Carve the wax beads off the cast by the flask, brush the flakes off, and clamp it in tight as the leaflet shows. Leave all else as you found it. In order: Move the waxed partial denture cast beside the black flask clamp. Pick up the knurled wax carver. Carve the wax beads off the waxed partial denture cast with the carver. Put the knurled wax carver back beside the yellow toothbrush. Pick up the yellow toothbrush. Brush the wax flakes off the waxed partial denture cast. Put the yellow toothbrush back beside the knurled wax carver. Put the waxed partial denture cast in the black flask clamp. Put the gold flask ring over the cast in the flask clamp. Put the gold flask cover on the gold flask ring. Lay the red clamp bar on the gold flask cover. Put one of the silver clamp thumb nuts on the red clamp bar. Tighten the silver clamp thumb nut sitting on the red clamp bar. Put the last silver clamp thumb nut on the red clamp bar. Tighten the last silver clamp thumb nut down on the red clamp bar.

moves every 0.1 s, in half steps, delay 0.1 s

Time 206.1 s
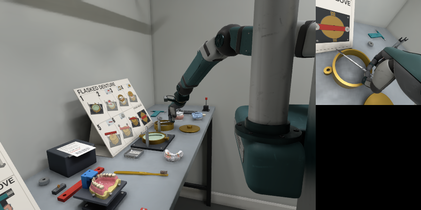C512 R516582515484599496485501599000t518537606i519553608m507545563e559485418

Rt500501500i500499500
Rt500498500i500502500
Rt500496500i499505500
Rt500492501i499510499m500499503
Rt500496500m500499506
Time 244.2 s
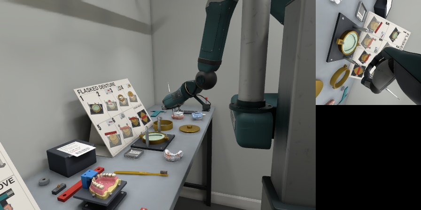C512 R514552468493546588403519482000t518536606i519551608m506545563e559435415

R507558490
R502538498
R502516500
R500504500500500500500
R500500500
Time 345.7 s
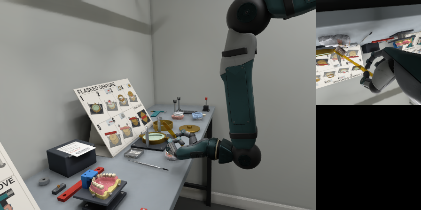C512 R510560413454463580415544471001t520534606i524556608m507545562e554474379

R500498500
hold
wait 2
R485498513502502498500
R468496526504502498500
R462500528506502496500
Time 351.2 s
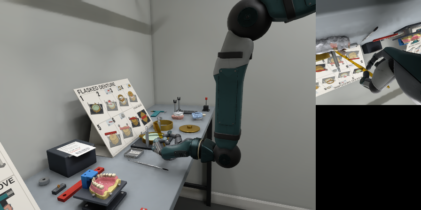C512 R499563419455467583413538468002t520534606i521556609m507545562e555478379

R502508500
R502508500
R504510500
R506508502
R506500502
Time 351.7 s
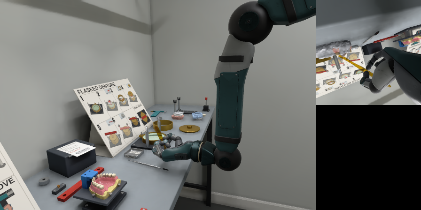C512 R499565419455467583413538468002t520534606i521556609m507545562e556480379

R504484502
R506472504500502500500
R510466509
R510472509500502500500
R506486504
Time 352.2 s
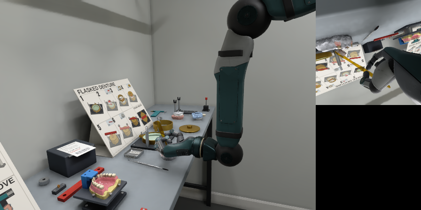C512 R501560420456467584413538469002t520534606i521556609m507545562e555473381

hold
Rt499504498
hold
hold
R496516494508498494500
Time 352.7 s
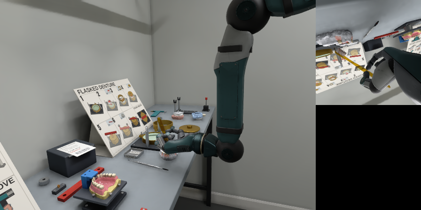C512 R501559421456467584413538469001t520534606i521556609m507545562e555473381

R495530488515498487500
R495534486517498485500
R495528486515498487500
R498522492
R502516498
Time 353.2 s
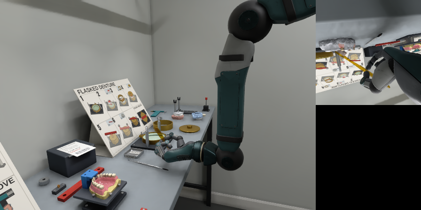C512 R500566418451462579418550473001t520534606i521556609m507545562e556480378

R502510502
R500508504
R500506504
R502506504
R502504506500502500500
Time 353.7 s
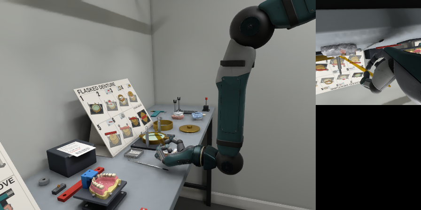C512 R500568418452462579418550474001t519534606i521556609m507545562e556482378

R502504508
hold
R500502504
R500500502
hold
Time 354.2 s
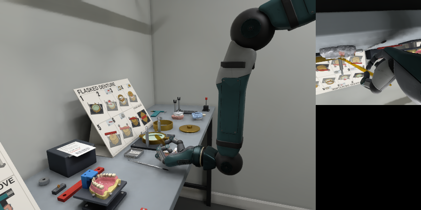C512 R500569420452462579417550474002t519534606i521556609m507545562e557483379

hold
R500502502
R500504504
R502504508500502500500
R502502508
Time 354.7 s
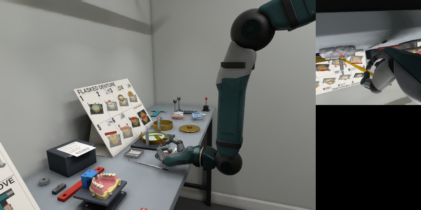C512 R500569420453462579417550475002t519534606i521556609m507545562e557483379

R500492506
R498480502t501504499i500490493
R496468494500498500500
R495462486
R493462476500496500500
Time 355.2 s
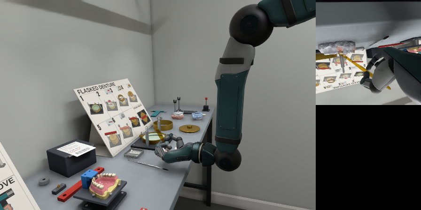C512 R500564420452462579418550474002t520534606i519556608m507545562e555477380

R494468472500494500500
R497482480
hold
hold
hold
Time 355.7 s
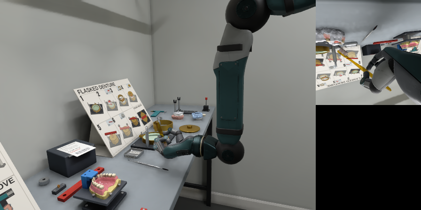C512 R499559416450462578418551472002t520534606i519556608m507545562e553473378

R507514512506502494500
R515530521513504489500
R511538515513504489500
R502536504508500492500
R498526500504500496500
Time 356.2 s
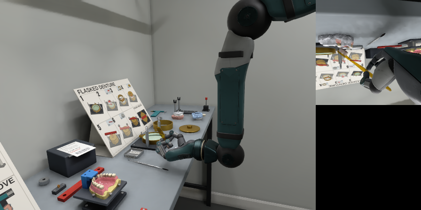C512 R501565419449460576421558478002t520534606i519556608m507545562e556479379

R498516500
R500510504
R502506508500502500500
R503502510
R503500510
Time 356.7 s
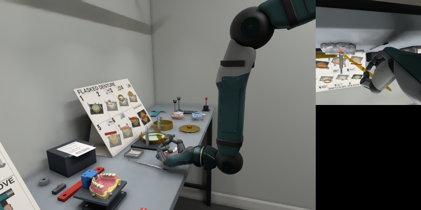C512 R500569420449459576422559479002t520534606i519556608m507545562e557482379

R502500502t499504499
R498500494
R497500490500498500500
R498500492
R500500498
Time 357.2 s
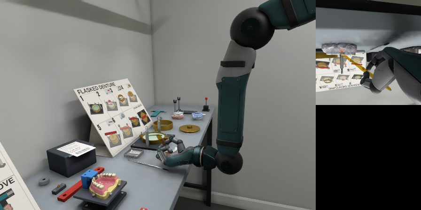C512 R500569419449459576422559479002t519534606i519556608m507545562e557482379

R502500506
R503500510500502500500
R504500508
R500500502
R498500494
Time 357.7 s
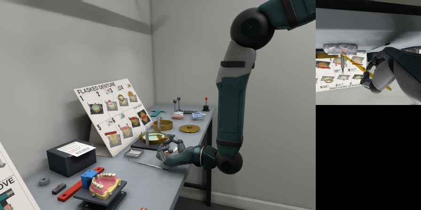C512 R501569421450459576422559480002t519534606i519556608m507545562e557482379

R499500490500498500500
R498500492
R500500498
R502500506
R501500510500502500500
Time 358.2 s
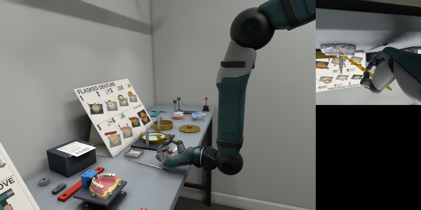C512 R500569419449459576422559479002t519534606i519556608m507545562e557483379

R501500510
R502502502
R500502494
R499500490500498500500
R499498490t498504498
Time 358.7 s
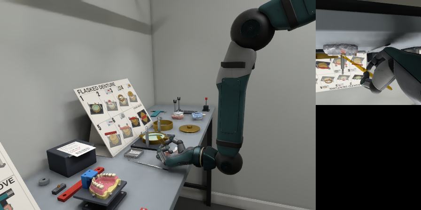C512 R501570420449459576422559479002t519534606i519556608m507545562e557483379

R500488494
R502478496
R504470498
R506466496
R507468484500498502500
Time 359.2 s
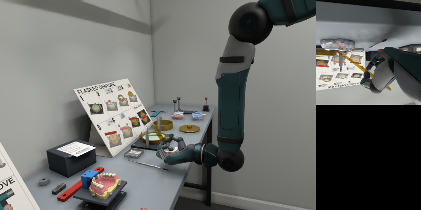C512 R501565418449459575422559479002t519534606i519556608m507545562e555476380

R505472474500496502500
R503484482
R500494494
R500500500500500500500
hold
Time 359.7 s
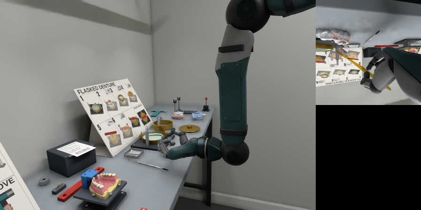C512 R502560415447459574422558477002t519534606i519556608m507545562e554473378

R500502502
R499512518498504502500
R498524532496506502500
R498532526498504500500
R497534510502502498500
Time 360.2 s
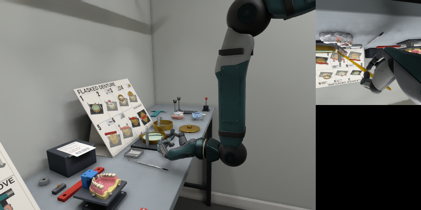C512 R501563419450460576421557478002t519534606i519556608m507545562e556477380

R500526502504500498500
R502516502
R502510506
R502508508498502500500
R501504510
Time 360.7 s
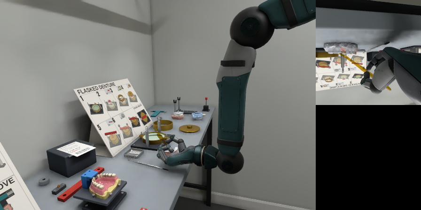C512 R501569420450459576421558480002t519534606i519556608m507545562e557482380

R501500510500502500500
R500500502
R500500494500498500500
R499500490
R499498490
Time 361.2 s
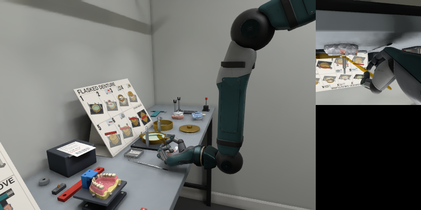C512 R502569421450459576421558480002t518534606i519556608m507545562e557483380

R500500498
R502500506
R501502510500502500500
R501500510
R500500502
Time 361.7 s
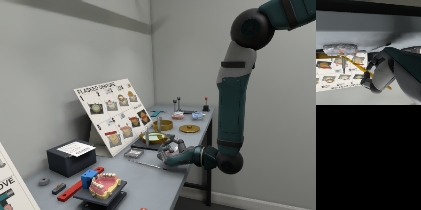C512 R502569422450459577421558480002t518534606i519556609m507545562e558483380

R500500494
R499500490500498500500
R499500490
R500500498
R502500506
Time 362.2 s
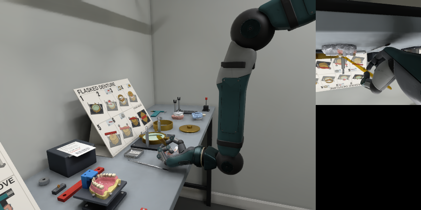C512 R501569420450459576421558479002t518534606i519556609m507545562e557483379

R501500510500502500500
R501500510
R502500502
R500502494
R499500490500498500500
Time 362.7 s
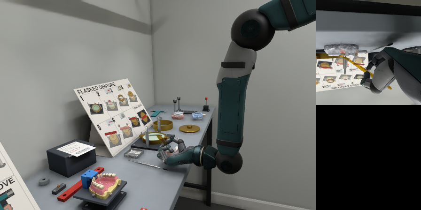C512 R502570422450459577421558480002t518534606i519556609m507545562e558483380

R499498490500498500500
R498488492
R500478494
R500470494500498500500
R499466490
